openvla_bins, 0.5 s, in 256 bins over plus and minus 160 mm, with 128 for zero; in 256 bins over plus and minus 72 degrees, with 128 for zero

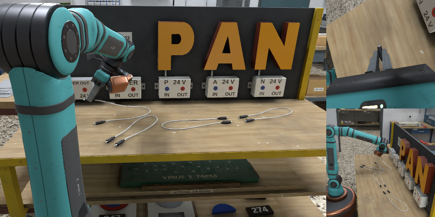R -278 -42 1049, -55 80 23, 5 -25 97, 10. Camera 440, 1 -93 -37

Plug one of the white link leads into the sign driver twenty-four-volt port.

112 121 137 116 182 157 1
